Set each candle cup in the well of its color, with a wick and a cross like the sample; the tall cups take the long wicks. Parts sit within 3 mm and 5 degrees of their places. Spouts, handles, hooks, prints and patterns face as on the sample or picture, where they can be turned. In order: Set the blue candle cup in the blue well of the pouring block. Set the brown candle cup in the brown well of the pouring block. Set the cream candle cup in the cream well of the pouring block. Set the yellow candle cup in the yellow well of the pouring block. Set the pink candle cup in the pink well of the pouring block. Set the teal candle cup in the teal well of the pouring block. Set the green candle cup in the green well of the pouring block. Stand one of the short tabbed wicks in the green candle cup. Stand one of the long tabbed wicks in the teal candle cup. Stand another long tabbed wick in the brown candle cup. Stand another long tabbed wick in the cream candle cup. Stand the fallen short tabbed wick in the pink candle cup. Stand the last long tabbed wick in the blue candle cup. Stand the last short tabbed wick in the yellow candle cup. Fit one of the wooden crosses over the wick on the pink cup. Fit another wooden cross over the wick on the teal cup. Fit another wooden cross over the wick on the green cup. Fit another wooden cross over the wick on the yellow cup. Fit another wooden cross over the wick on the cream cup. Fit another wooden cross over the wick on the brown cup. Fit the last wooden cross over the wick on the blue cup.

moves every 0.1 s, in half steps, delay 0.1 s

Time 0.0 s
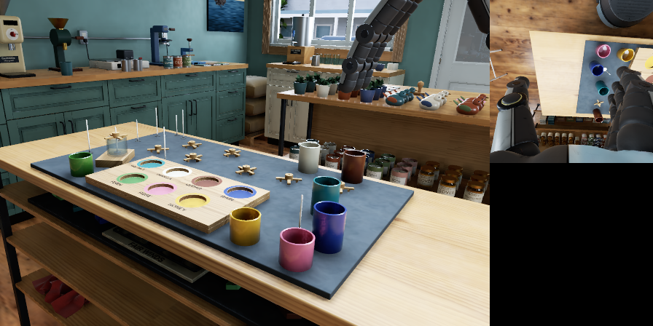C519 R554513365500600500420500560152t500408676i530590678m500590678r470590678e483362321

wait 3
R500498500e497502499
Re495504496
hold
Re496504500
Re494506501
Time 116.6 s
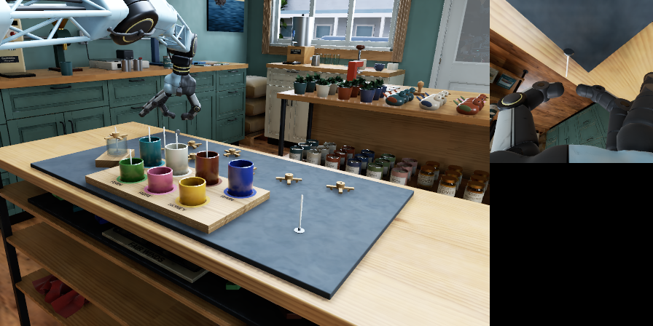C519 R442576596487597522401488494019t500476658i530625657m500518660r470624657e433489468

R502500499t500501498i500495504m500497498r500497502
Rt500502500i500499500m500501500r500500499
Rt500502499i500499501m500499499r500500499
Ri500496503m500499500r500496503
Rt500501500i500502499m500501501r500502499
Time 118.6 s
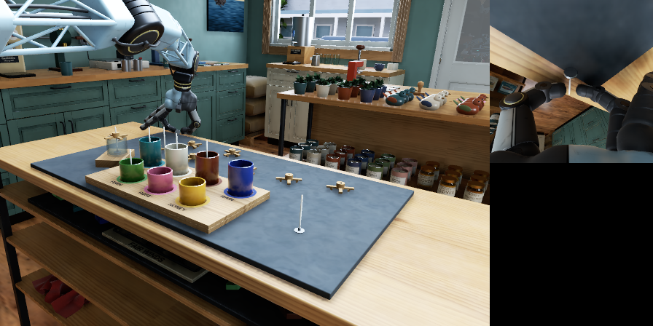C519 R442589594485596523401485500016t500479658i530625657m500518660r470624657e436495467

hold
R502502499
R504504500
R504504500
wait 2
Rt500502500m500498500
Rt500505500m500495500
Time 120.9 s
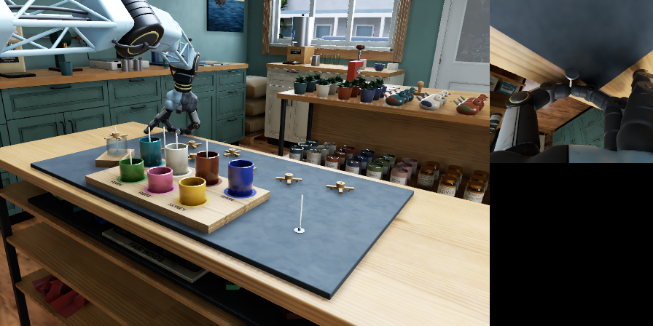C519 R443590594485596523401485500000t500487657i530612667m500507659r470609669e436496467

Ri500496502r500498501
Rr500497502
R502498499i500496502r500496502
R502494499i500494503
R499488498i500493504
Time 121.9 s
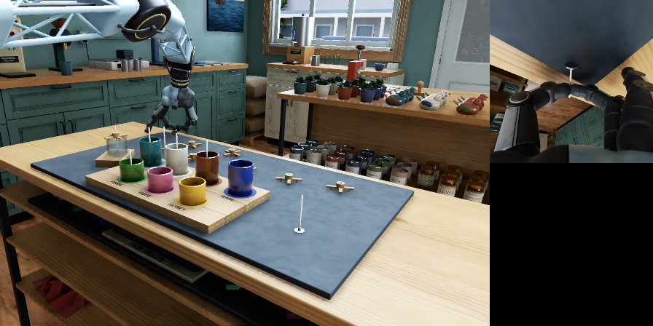C519 R440585590487596524401485505000t500487657i530598675m500507660r470601674e440487463

R459490443502530499500i500508496m500497498
R450494441503530498500i500504498m500496498r500503498
R450496441503530498500t500503499i500499500r500499501
R450496441502530499500i500497502m500495497r500496502e465408487
R449496442502530499500i500495503m500494497r500493504
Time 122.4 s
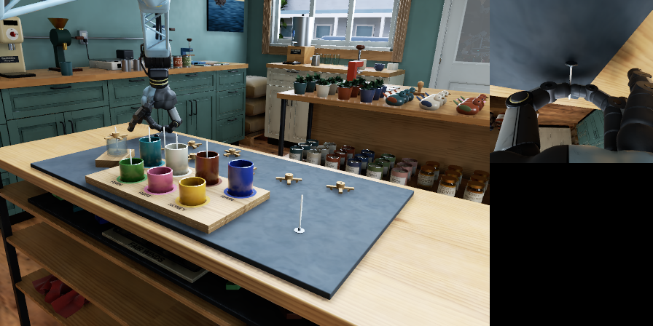C519 R428583576496595530405487530000t500487658i530605671m500507660r470605671e443463455

R448496444502530499500t500503498i500493503r500493504
R448498444501532497500i500495502r500494503
R454498448501530497500t500504498i500495502r500495502
R456498454501526497500i500496502
R466498460501522497500r500498501
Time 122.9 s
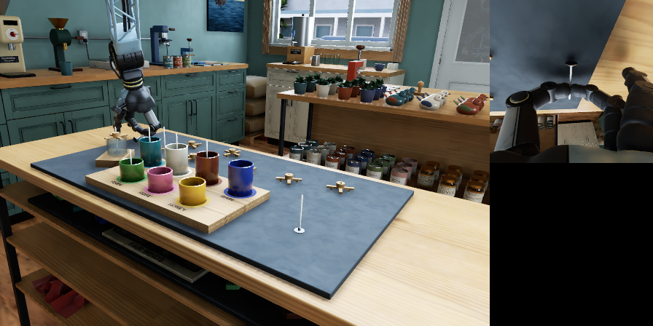C519 R416583562506595532417487553000t500487658i530598675m500507660r470596675e427441455

R472498467501518497500
R478498478499512498500
R488498486499508498500e465484504
R493500492t500503498m500495497r500501500e474492503
Rt500502499i500505498m500497498r500505498e485496502
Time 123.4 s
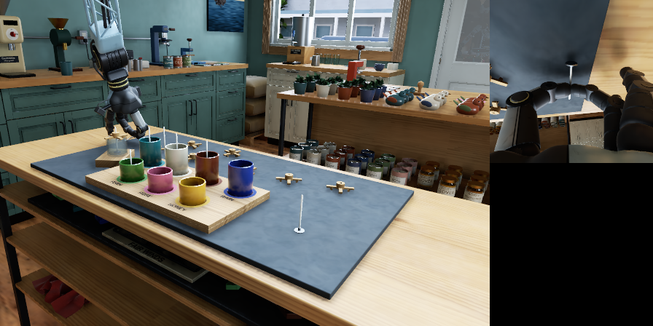C519 R410583556511594531424488563000t500487658i530595676m500507660r470595676e413433455

Ri500509495r500509495
Ri500511494r500510494
Ri500509495r500509495
Ri500506496r500506496
Ri500504498r500504498
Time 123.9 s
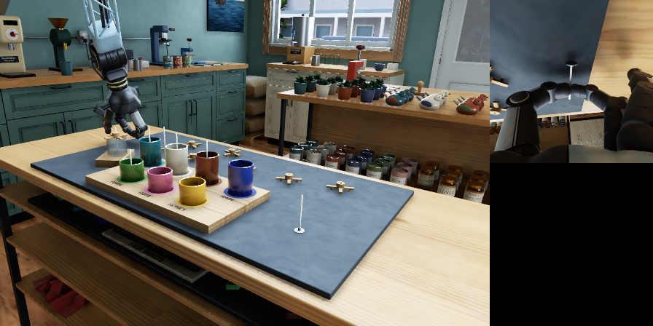C519 R410582556511594531423488563000t500487658i530607670m500507660r470607670e411432456

R500504500498500501500
R500508500495500503500i500502499r500502499
R500512500491502508500
R500514500487502510500
R500512500487500510500
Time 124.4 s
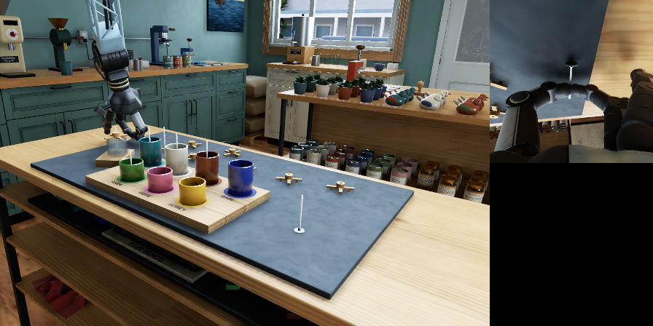C519 R410584556508596527424489565000t500487658i530610668m500507660r470610668e415435456

R498510501489500509500
R499508498
R500508500497500502500
hold
R500504500
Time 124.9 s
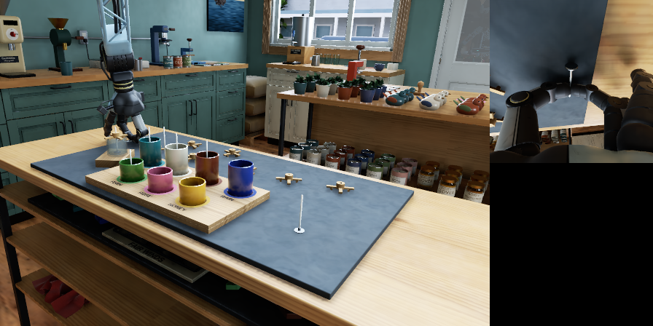C519 R409587556504598520425490565000t500487658i530610668m500507660r470610668e422441457

hold
hold
Ri500501499r500501499
Rt500501499i500508495m500500499r500508495
Rt500499500i500511492m500502500r500511492
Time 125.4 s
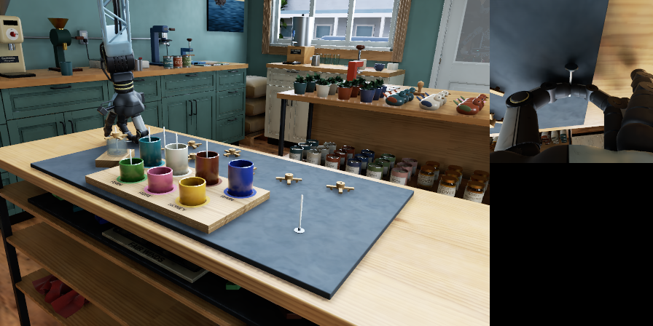C519 R409587555504598520425490565000t500487658i530611668m500507660r470611668e422441457

R500498500498500504500t500496500i500510492m500505500r500510492
R500498500493500508500t500492501i500506495m500508500r500506495
R501498502487500514500t500492500m500509500r500505496
R502496503483500519500t500495500r500508493
R503492505477500524500t500498500i500503497r500504497
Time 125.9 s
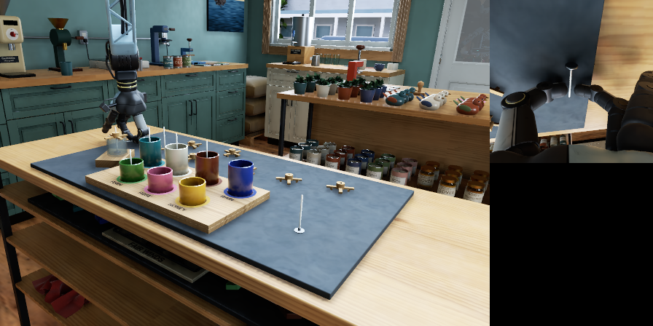C519 R409587556497599514426489566012t500481658i530622659m500516660r470622660e427445457

R504490507474500526500i500502498e562582504
R504490507472500527500e558596509
R504492507473500529500i500504497e550606511
R506492506473500529500e535612517
R506496506473502529500i500502498e517614522
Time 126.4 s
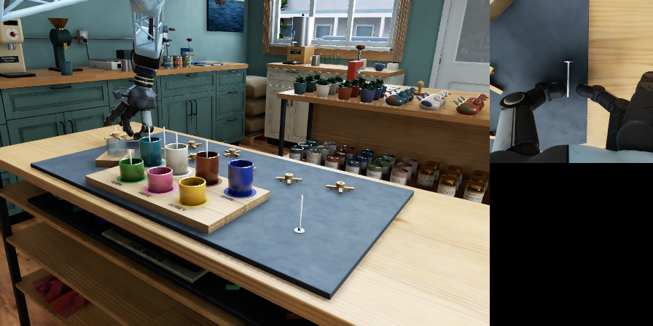C519 R410584557474596492428486568016t500479658i530623658m500518660r470624657e440465458

R504498507474502526500e500610525
R501498506476502523500e489600522
R501500502484500516500
R500502500490500510500e492550509
R499500498
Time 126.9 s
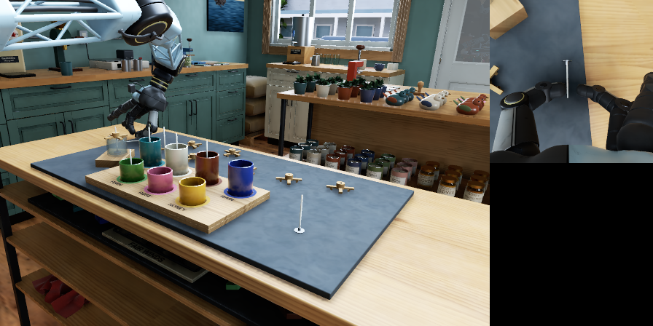C519 R411583557456586475432485572016t500479658i530625657m500518660r470624657e442489463

hold
hold
hold
hold
R500506500497498499500
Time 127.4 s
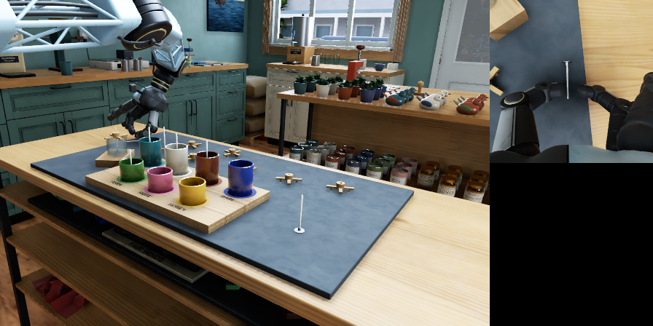C519 R411583557455585474432486572016t500479658i530625657m500518660r470624657e441492463

R501512502
R501516502
R500514500
R501510497
R500510500
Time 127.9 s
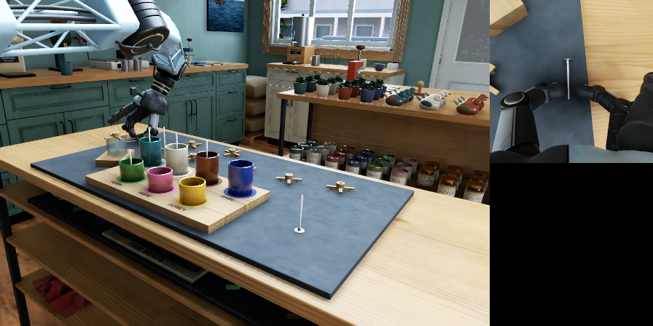C519 R411586557455585473431487571016t500479658i530625657m500518660r470624657e439495465

hold
hold
R499500498t500502500m500498500
R501500497502498499500t500505500m500495500
R501500497m500495500
Rt500504500m500495500
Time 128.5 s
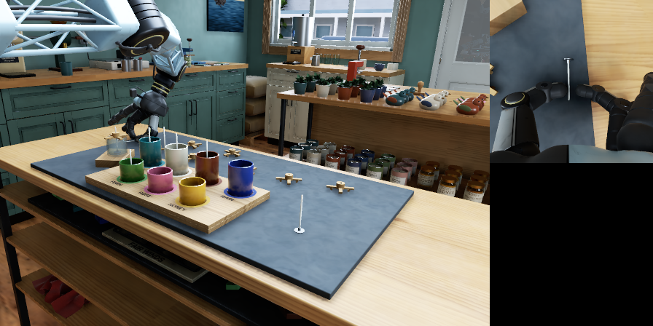C519 R411587557456585473431487571012t500481658i530625657m500517660r470624657e440495465

Rt500504500m500495500
Rt500504500m500495500
Rt500504500m500495500
Rt500504500m500496500
Rt500504500
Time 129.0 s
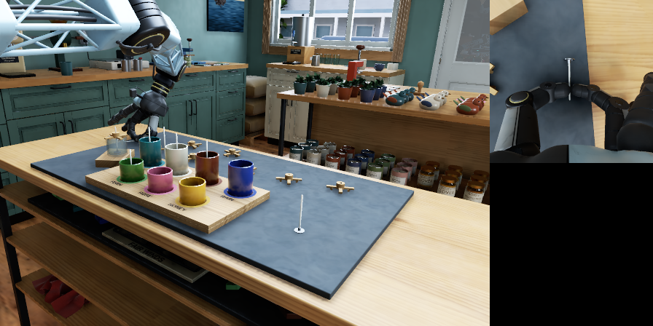C519 R411587557456586473431487571000t500487658i530625657m500509660r470624657e440495465

Rt500501499i500499501m500497498r500499501
Rt500502498i500494505m500495497r500494505
Ri500493506r500493506
Ri500493506r500492506
Rt500503498i500493505m500494497r500492506
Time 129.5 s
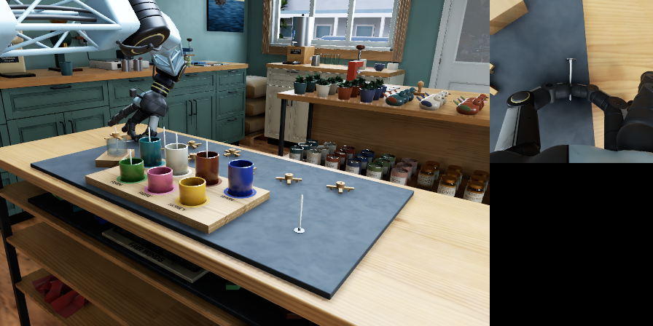C519 R411587557456586473431487571000t500488658i530620661m500508660r470620661e440495465

R500496500502500496500i500492506r500492506
R499492498508500493500i500492505r500492505
R498486497517500486500i500492505r500492505
R499482494522500478500i500493504r500493504
R499476494526500474500i500492504r500493504
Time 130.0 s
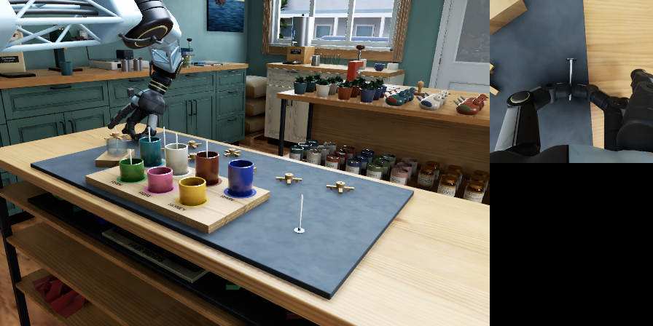C519 R410586557461589478430486570000t500488658i530609669m500508660r470608669e443489462

R497476495528500473500i500493504r500494503
R498476497530500472500
R497476495530498472500
R497476495528498473500
R497478495528500473500
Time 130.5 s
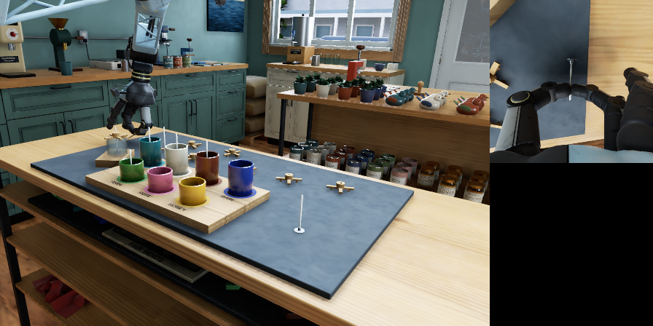C519 R410580556484599501426488567000t500488658i530600674m500507660r470601673e446464454

R498478497528500473500
R495478496528500473500
R498482497520500479500
R498488497513500486500
R502494499510500490500
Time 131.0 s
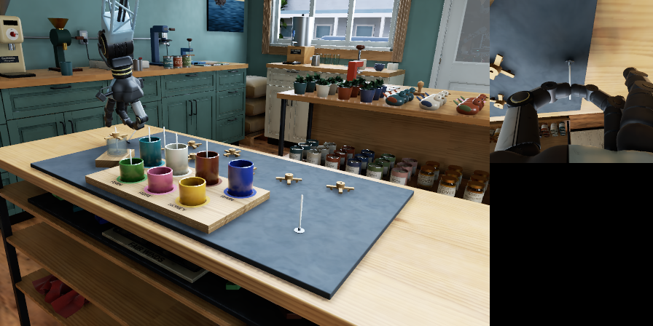C519 R410575556507597523424490564000t500488658i530600674m500507660r470600673e437443450

R499494498508500491500
R495496496508500491500e444460506
R499496498508502491500e405442510
R497494499508500491500e381438512
R499490498508500491500r500499501e380446511
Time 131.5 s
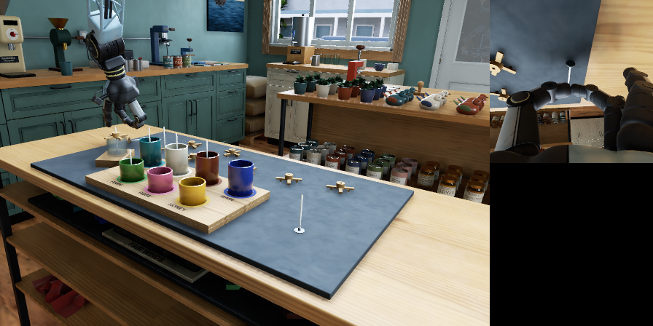C519 R410574556515594531423491564000t500488658i530600674m500507660r470600673e424433451

R503490498507502492500t500501499i500504498m500497498r500503499e384458510
R502492499507502492500i500506496r500506497e389468510
R500492500508500491500i500507496r500507496e391476506
R501494497508500491500i500506496m500498498r500506496e396484506
R502490499508502491500t500501499r500504497
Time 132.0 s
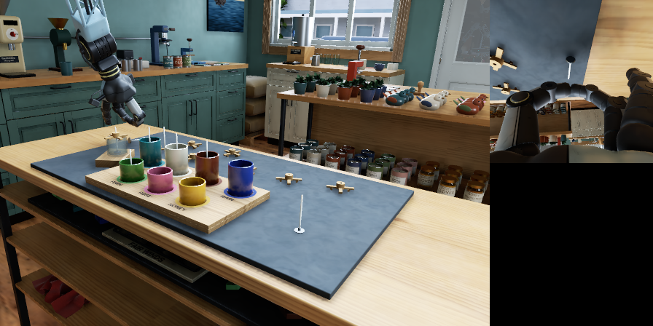C519 R410573556522590537423492563000t500488658i530605671m500507660r470605671e395423453

R499494498507502492500i500503498r500503498
R499494498508500491500
R499494498508500491500
R499492498510502490500
R500492500508502491500i500501500m500498499
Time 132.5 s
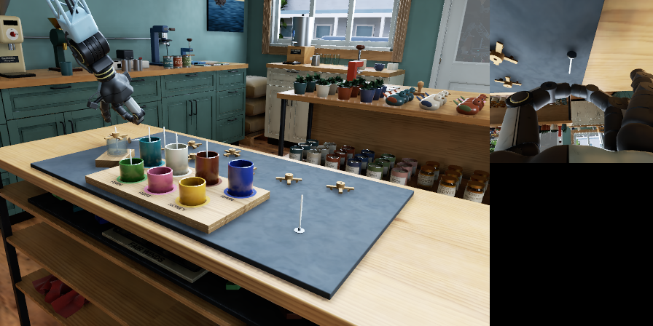C519 R410571556528585544422493563000t500488657i530609668m500508660r470610668e371422454

R500492500508500491500
R502494499505500493500
hold
hold
R502500499502502499500
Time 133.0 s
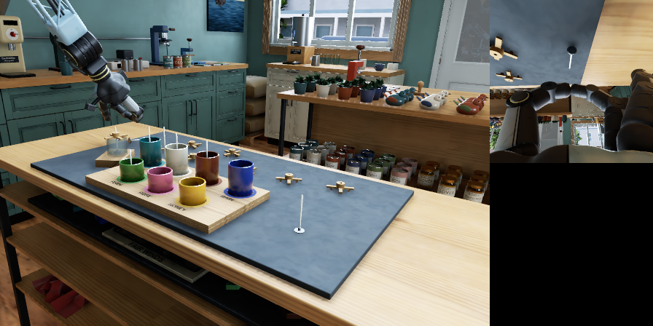C519 R410569556533581548422494563000t500488657i530611668m500508660r470610668e353425454

hold
hold
hold
R500500500
hold
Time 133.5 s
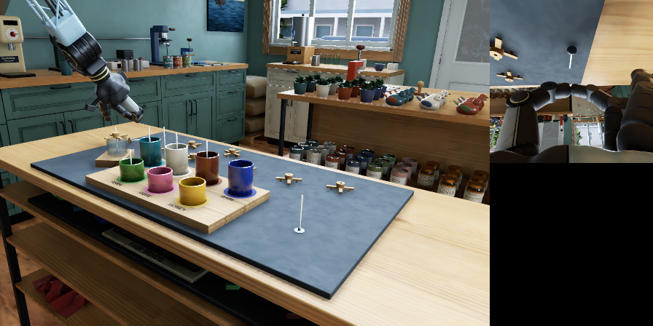C519 R410569556534581549423494563000t500488657i530610668m500508660r470610668e351425454

Rt500500499
R500500500
hold
hold
R500502500495500503500i500501499m500499499r500501499
R500504500491500508500t500497500i500506496m500504500r500507496
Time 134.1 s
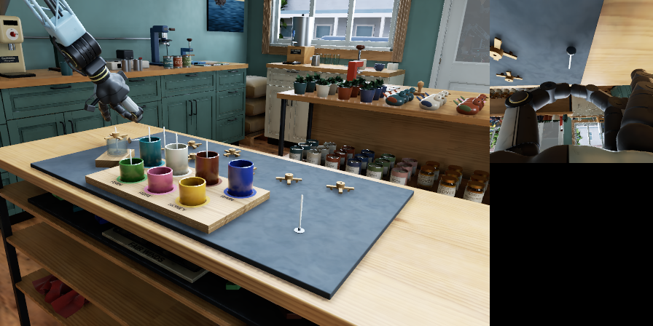C519 R410569556534581548423494563000t500487657i530610668m500507660r470610668e351426454

R505506502488500511500t500493501i500512491m500510501r500511492
R505508502486498512500t500492501i500513490m500511501r500512490e606486500
R502506503486498512500r500506494e601492500
R499506503486498512500m500504500r500505496
R502506503486500515500t500499500
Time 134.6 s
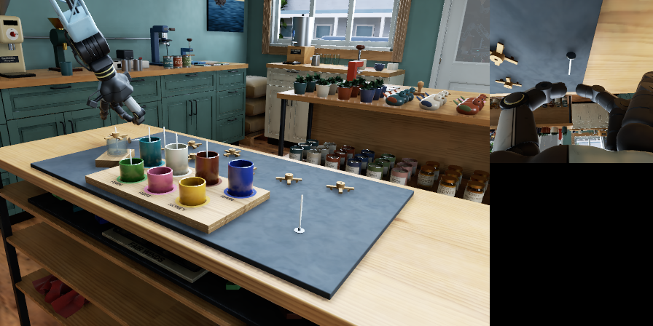C519 R410571556526588539423495564016t500480658i530624658m500518660r470618663e372422455

R504508502482500517500r500505496
R505510504482500517500r500504496
R503512505479500519500t500501500m500499500
R502514508474500524500r500503497
R505518509470500528500r500505496
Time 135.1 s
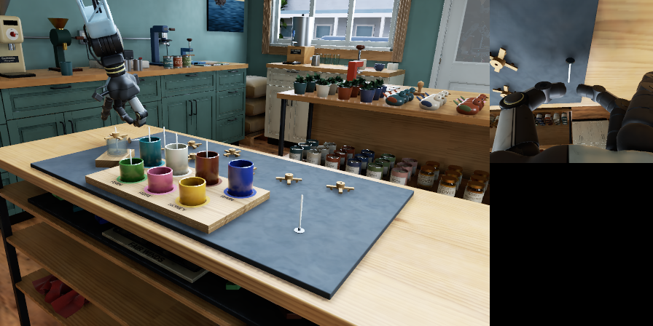C519 R410573557513596524424494565016t500479658i530624658m500519660r470621660e397426455

R506518506468498529500e617584516
R503518505468498529500r500503497e616600517
R506518506468500529500e601612521
R505520509467500528500e578622525
R505522509469500527500e552624531
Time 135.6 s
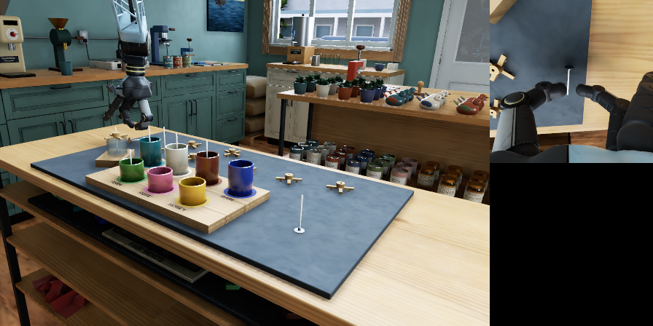C519 R411577558489599497425493566015t500480658i530624658m500518660r470625657e423447460

R505522509471500526500
R504522507471500526500
R499520507472500523500
R499520507472500520500e475632537
R500516504479500516500e475616533
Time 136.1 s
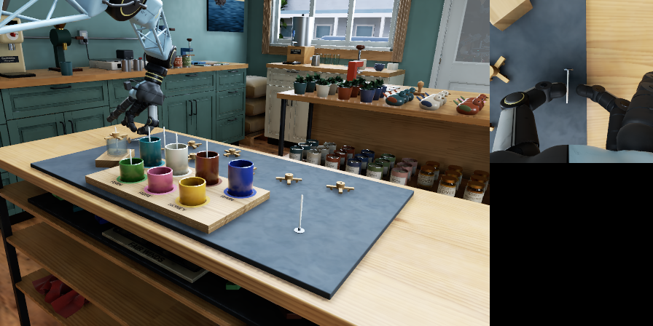C519 R412581559468591474426493567015t500480658i530624658m500518660r470625657e429476468

R500514500485500511500e476588523
R497508499491500505500e481554515
hold
R500502500
hold
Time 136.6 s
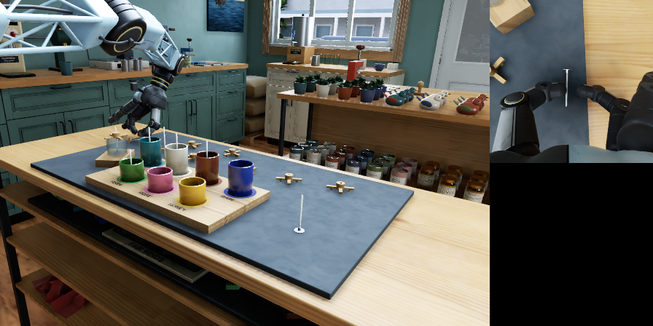C519 R412583560461586465427494568015t500480658i530624658m500518660r470625657e425495472

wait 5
R502500499
hold
hold
hold
R506502503
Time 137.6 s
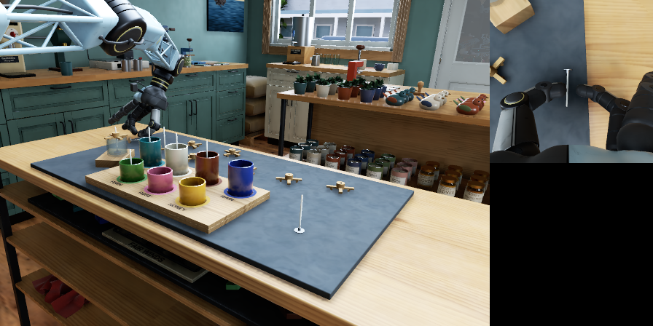C519 R412584559462586465427495568015t500480658i530624658m500518660r470625657e425495472

R511504507
R516508512
R516508512498502501500
R510510506
R504510502e493528499
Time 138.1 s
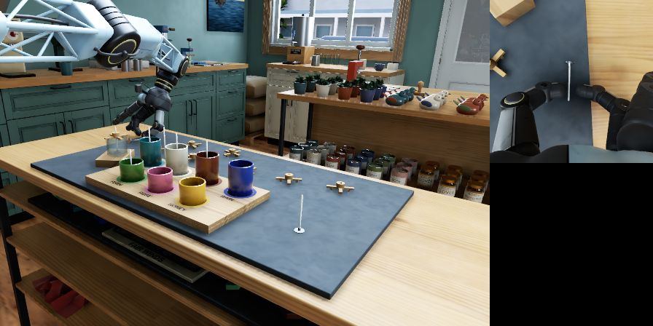C519 R415585561461585465427495569015t500480658i530624658m500518660r470625657e421502474

R500510500e504518495
R502508499e504512495
R500504500
R500500500
hold
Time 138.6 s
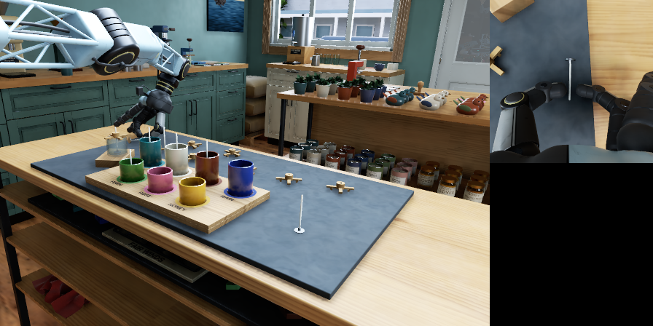C519 R415587561461585465427495569015t500480658i530624658m500518660r470625657e420507474

hold
hold
hold
R500500500t500503500m500496500
R500502500t500505500m500495500
Rm500495500
